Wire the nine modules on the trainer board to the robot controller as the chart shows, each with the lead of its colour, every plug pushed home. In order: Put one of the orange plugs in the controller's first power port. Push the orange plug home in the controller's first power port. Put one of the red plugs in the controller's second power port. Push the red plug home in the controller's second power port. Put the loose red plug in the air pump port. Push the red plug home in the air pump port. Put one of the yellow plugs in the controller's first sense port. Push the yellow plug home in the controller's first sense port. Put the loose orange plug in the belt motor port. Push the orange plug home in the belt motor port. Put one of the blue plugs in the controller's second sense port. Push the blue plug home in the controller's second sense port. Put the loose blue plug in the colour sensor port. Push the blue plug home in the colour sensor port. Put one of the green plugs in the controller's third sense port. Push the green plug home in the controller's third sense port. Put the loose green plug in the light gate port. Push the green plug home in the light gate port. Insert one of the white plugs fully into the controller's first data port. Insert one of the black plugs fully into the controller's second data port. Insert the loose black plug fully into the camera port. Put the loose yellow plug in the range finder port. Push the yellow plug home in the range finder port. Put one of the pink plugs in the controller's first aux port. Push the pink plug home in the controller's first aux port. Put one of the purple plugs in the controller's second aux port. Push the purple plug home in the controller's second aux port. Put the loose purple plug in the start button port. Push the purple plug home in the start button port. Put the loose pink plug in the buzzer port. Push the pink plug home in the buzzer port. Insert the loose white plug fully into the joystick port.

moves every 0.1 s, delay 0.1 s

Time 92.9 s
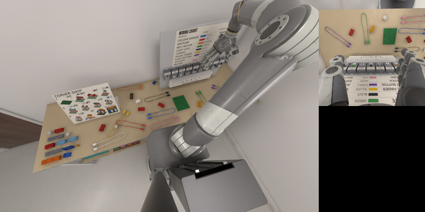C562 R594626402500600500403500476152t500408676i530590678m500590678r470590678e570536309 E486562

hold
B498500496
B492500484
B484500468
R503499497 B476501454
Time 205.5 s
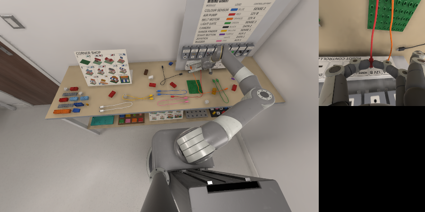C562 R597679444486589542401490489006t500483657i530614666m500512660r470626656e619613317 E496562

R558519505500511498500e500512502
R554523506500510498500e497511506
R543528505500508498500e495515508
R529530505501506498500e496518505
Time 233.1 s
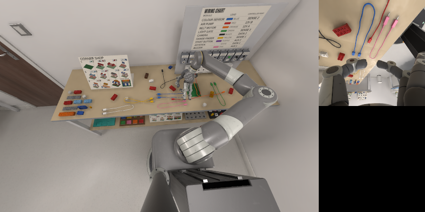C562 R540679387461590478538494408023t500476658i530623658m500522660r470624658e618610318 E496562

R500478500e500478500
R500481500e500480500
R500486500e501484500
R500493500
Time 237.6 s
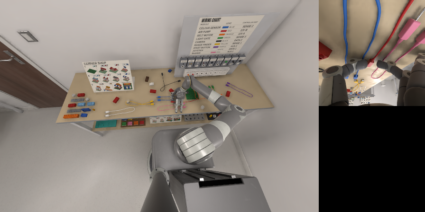C562 R533729384461590480533494406022t500477656i530623658m500522660r470624658e613650316 E496562

Rt500498502i500502498
hold
Rt500498503
Rt500501502m500496500
Rt500503502i500501499m500495500
R500502499t500503501m500495500
Rt500498501m500495500
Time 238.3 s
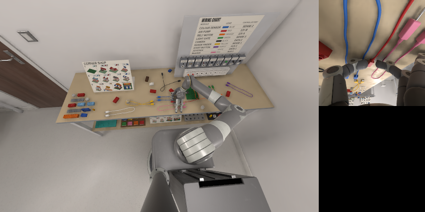C562 R533729384461590481533494406017t500478657i530623658m500519660r470624658e613650315 E496562

Rm500495500
Rm500495500
Rm500495500
Rm500495500
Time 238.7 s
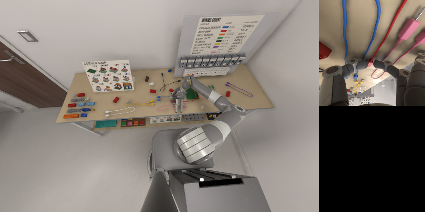C562 R533729383461590480533494406012t500478657i530623659m500513660r470624658e613650315 E496562

Rt500500501m500500499
Rt500507498i500500499m500490494r500499501
Rt500513495i500497503m500481488r500495504
Rt500518492i500493506m500475483r500492507
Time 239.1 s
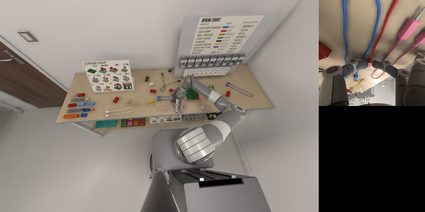C562 R533729383461590480533494406007t500479656i530622659m500509659r470623658e613650315 E496562

Ri500491507m500476484r500492506
Rt500518491i500490508m500475483r500492506
R500503499r500492506
Rt500518490m500474482r500492505
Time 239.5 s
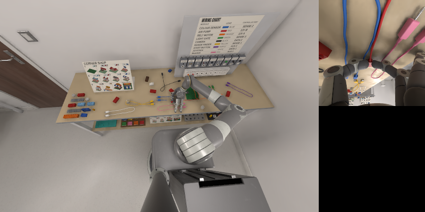C562 R533729383461590480533493406006t500480657i530619662m500509659r470613666e613649316 E496562

Ri500489508r500493505
hold
Rt500518490m500473481r500496502
R499502500i500491506r500501499
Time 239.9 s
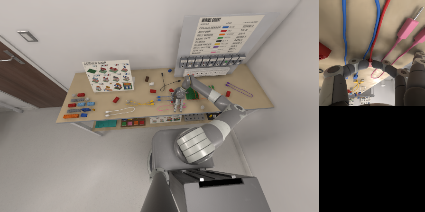C562 R533729383461590479533492406006t500480657i530617663m500509660r470606671e613649316 E496562

R499498500i500492506r500502499
R499494500t500519490r500498501
R500489500t500519489i500492505r500497501
R500485500m500472480r500499500
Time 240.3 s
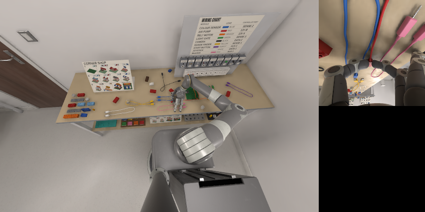C562 R533727383461590479533492406005t500481658i530611668m500509660r470604672e613648316 E496562

R500483500i500497502r500497501
R500483500i500494504r500495503
R500485500e502496499
R500492500i500498501r500496502
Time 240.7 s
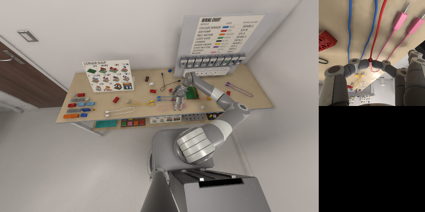C562 R533720383461590480533493406005t500481658i530604672m500510661r470600674e615645316 E496562

R500498500
hold
Ri500499500r500499500
Ri500508494r500509495
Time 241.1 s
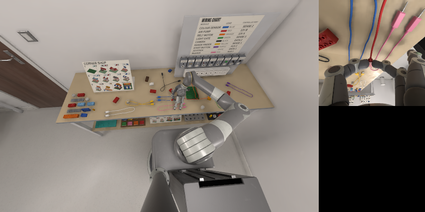C562 R533718383461590480533493406005t500481658i530604673m500510661r470597676e615645316 E496562

Ri500515490r500516491
Ri500515489r500516490
Ri500514489r500515489
Ri500506495r500514489
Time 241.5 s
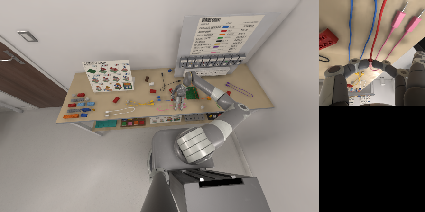C562 R533718383461590480533493406005t500481658i530618663m500510661r470612667e615645316 E496562

Rr500511491
Ri500506495r500507494
hold
hold
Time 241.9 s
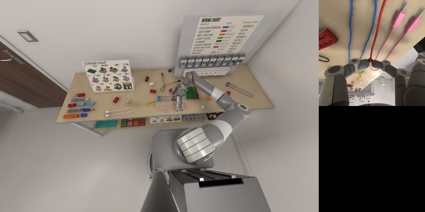C562 R533719383461590480533493406005t500481658i530624658m500510661r470625656e615645316 E496562

hold
R502494502
R504487505
R507477508
R510469510500498500500
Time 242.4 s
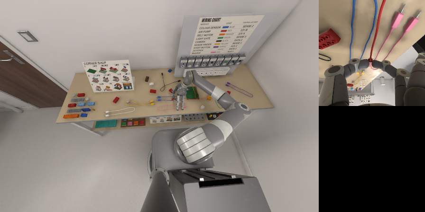C562 R534716384461590480533493406005t500481658i530624658m500510661r470626656e615643316 E496562

R513464508500492500500e501473510
R513462505500486499500e499469512
R512465499500479498500
R511468493500474498500
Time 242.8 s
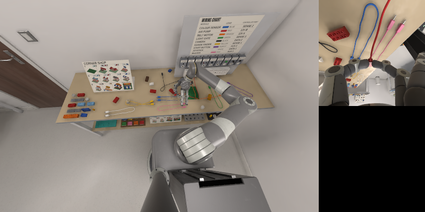C562 R539701387464590476543494410005t500481658i530624658m500510661r470626656e615631320 E496562

R511471489501470498500
R511472487501468498500e491457512
R510472487501467498500e491458508
R510472487502467498500e491458505
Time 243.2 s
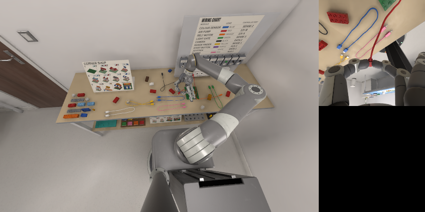C562 R544687383480592465578493437005t500481658i530624658m500510661r470626656e613612326 E496562

R511472486502467498500e491457501
R511473486502467498500e492459497
R510473487502468498500e493462494
R510472487502468499500
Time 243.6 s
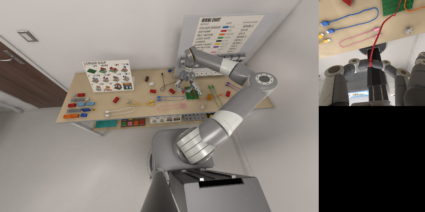C562 R550675377501593464598493483005t500481658i530624658m500510661r470626656e610593326 E496562

R511472486502467500500
R511472486502467500500e497465481
R511472487502468500500e499469477
R511473487502468501500e501471473
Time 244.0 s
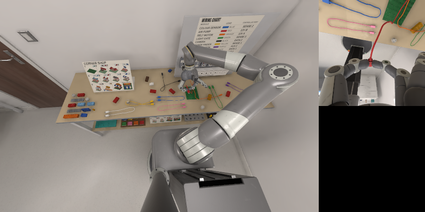C562 R555663371518595473594492533005t500481658i530624658m500510661r470626656e608577319 E496562

R510473488502468501500e502473470
R510475490502468501500e503477469
R510482497501468501500e502483474
R510490506500468500500e501489482
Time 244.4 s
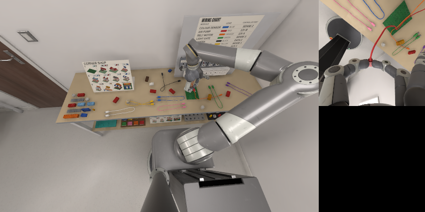C562 R560651367526596488567491574005t500481658i530624658m500509661r470626656e609565305 E496562

R509500518500468499500e500496494
R507508527500468498500e499501504
R506513532500468498500e499505509
R507516535500468498500e501508510
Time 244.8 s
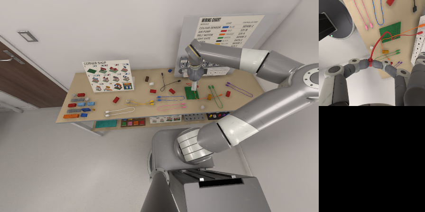C562 R564650374529596502523490597005t500481658i530624658m500509661r470626656e609563302 E496562

R508517537501468497500e503511509
R507517537502467497500e505513507
R506517536502467498500e508516504
R507517536503468499500e510518503
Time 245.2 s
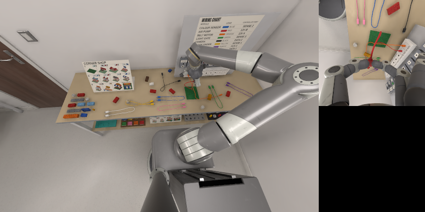C562 R567657390528594517473491596005t500481658i530624658m500509661r470626656e610567306 E496562

R508518537503468499500e512520501
R508517537503467499500e512523501
R507517536503467499500e512525501
R507517536504468499500e512528502
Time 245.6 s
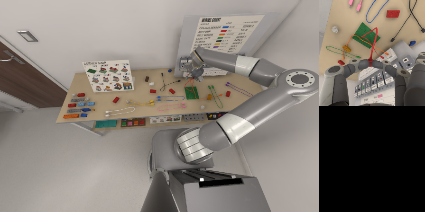C562 R570665406518593531430490571005t500481658i530624658m500510661r470626656e614575308 E496562

R507518537504468500500e512531503
R507518537504468500500e510533505
R508517536504469500500
R507517534503471501500e502527511
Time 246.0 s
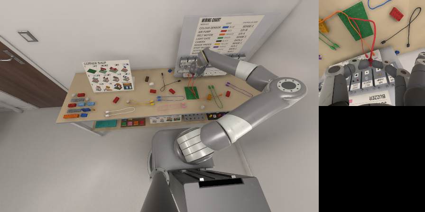C562 R572672423501592540405489528005t500481658i530624658m500510661r470626656e618588310 E496562

R506517532503476501500e497519514
R504518530503481501500e494520518
R501517526502488501500
R500517523501494500500
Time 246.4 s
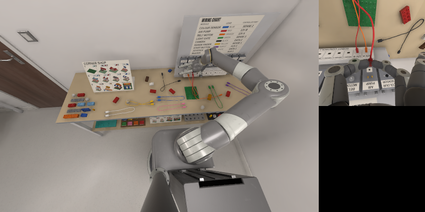C562 R574679437485590541401488490005t500481658i530624658m500510661r470626656e617598317 E496562

R499515519
R499512516
R499508512
R499505507
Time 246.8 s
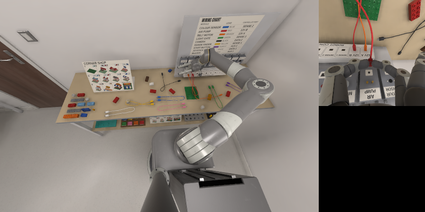C562 R574686446482590540402488484005t500481658i530624658m500510661r470626656e613604325 E496562

R500503503
hold
R500500500
hold
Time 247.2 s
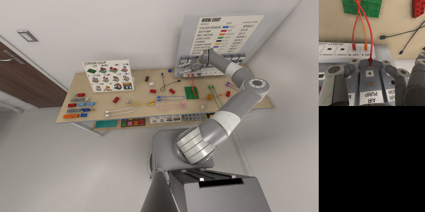C562 R574688448483590540402488484005t500481658i530624658m500510661r470626656e611605327 E496562

hold
R499495503500499501500
R498491506
R498492508
R499494508
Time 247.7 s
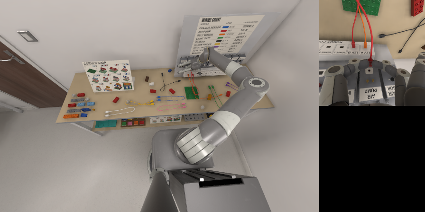C562 R573685450481590540402487484005t500481658i530624658m500510661r470626656e611605327 E496562

R500496505
R499498503
hold
hold
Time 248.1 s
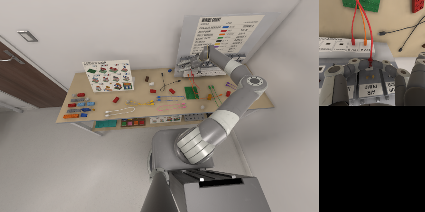C562 R573684452481590540402487483005t500481658i530624658m500510661r470626656e609604329 E496562

hold
R501499501501500499500
R501498502
R501499502
R500499502e500504501
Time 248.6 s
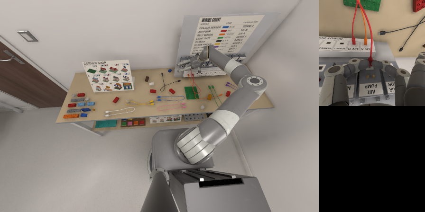C562 R573684452482590541402488484005t500481658i530624658m500509661r470626656e609604330 E496562

R499499502
R498500502
R499500502
R500499503
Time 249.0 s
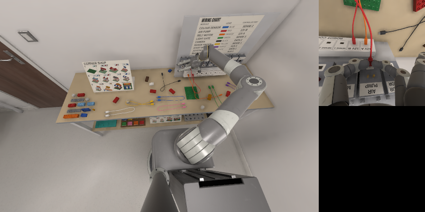C562 R573684453482590541402488484005t500481658i530624658m500509661r470626656e609605330 E496562

R499500505
R498500507
R498500507
hold
